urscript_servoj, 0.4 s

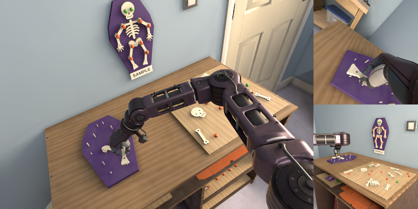R joints 81 81 -90 98 90 -45 -2, 488 -373 68, -1 2 -100, 95 31 0, 2, tips 13 30 105, 13 52 105, 6 37 59, -8 34 53, -18 33 48. Torso joints 607. Base. Camera 252 -39 640, 17 -70 -69, -99 -10 -13
servoj([1.4202, 1.4162, -1.5735, 1.7053, 1.5648, -0.7830, -0.0328])
rq_move(249)
set_thumb([0.013, 0.030, 0.105])
set_index([0.013, 0.052, 0.105])
set_middle([0.006, 0.037, 0.059])
set_ring([-0.008, 0.034, 0.053])
set_little([-0.018, 0.033, 0.048])
set_torso([0.607])
set_base([0.000, 0.000, 0.0000])

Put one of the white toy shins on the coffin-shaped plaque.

servoj([1.4081, 1.4106, -1.5797, 1.6964, 1.5682, -0.7598, -0.0510])
rq_move(255)
set_thumb([0.013, 0.033, 0.104])
set_index([0.013, 0.049, 0.104])
set_middle([0.005, 0.037, 0.059])
set_ring([-0.008, 0.033, 0.053])
set_base([0.000, 0.000, 0.0001])
